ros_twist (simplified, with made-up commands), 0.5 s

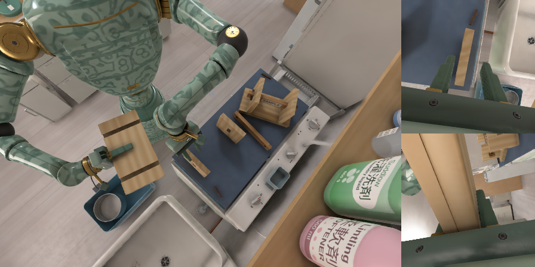R 447 -98 1088, 0 100 0, -2 0 -100, 26. L 564 96 1087, 47 16 -87, 31 -95 0, 40. Base. Camera 672 12 1776, -23 20 -95, 45 89 7

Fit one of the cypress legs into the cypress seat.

right_twist: {linear: {x: 0.000, y: 0.000, z: -0.001}, angular: {x: 0.00, y: 0.00, z: 0.00}}
right_gripper: {position: 0.016}
left_twist: {linear: {x: 0.008, y: 0.006, z: -0.117}, angular: {x: 0.00, y: -0.01, z: 0.01}}
left_gripper: {position: 0.055}
cmd_vel: {linear: {x: 0.000, y: 0.000}, angular: {z: 0.000}}
